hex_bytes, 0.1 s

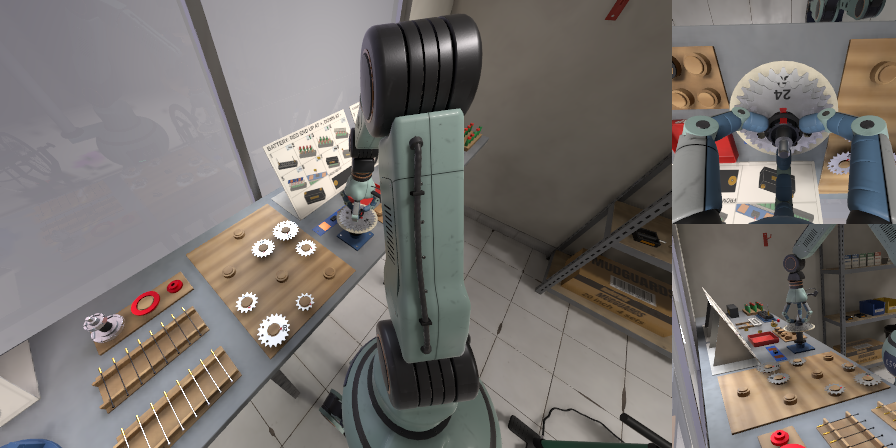R 72 553 548, 0 100 0, -96 0 -29, 38, tips 0 -27 133, 23 13 132, -23 13 133. Base. Camera 673, 0 74 67, 100 0 0

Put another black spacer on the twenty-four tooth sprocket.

800802821800800800D6E800800800800800800800800800800800800
